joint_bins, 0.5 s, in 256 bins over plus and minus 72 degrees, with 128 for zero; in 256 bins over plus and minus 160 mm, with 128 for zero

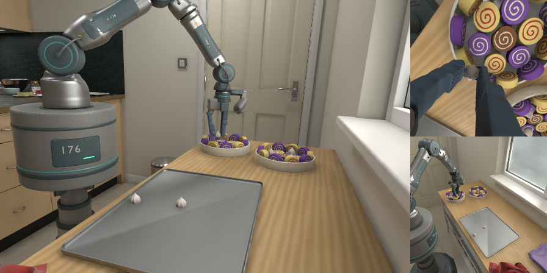R joints -70 48 96 -1 36 95, 230 547 90, 0 -1 -100, 42 91 0, 25. Torso joints 231. Base. Camera 1081 -135 335, -79 56 -23, 57 82 3

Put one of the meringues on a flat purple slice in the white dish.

112 139 106 128 140 131 68 128 128 128 128
